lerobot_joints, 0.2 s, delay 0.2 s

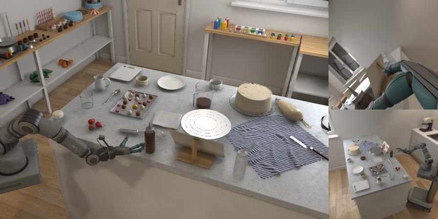R joints 46 44 20 100 -37 -51 100, 640 -184 149, 82 57 0, 57 -82 0, 81, tips 13 -10 103, 18 89 104, 3 90 105. Torso joints 577. Base. Camera 310 -1338 1162, 32 76 -57, 93 -38 1
{"j1.pos": 45.9, "j2.pos": 43.9, "j3.pos": 20.4, "j4.pos": 99.9, "j5.pos": -36.8, "j6.pos": -50.6, "j7.pos": 99.6, "grip.pos": 100, "thumb_x.pos": 12.7, "thumb_y.pos": -10.4, "thumb_z.pos": 103.3, "index_x.pos": 17.8, "index_y.pos": 89.1, "index_z.pos": 104.2, "middle_x.pos": 3.4, "middle_y.pos": 89.7, "middle_z.pos": 105.3, "t1.pos": 577.1, "forward.pos": 0.0, "left.pos": 0.0, "turn_left.pos": 0.0}

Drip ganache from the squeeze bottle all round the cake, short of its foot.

{"j1.pos": 41.2, "j2.pos": 54.5, "j3.pos": 20.0, "j4.pos": 92.9, "j5.pos": -32.6, "j6.pos": -52.9, "j7.pos": 93.0, "grip.pos": 100, "thumb_x.pos": 12.6, "thumb_y.pos": -10.3, "thumb_z.pos": 103.3, "index_x.pos": 17.8, "index_y.pos": 89.0, "index_z.pos": 104.3, "middle_x.pos": 3.4, "middle_y.pos": 89.6, "middle_z.pos": 105.3, "t1.pos": 577.2, "forward.pos": 0.2, "left.pos": -0.1, "turn_left.pos": 0.0}
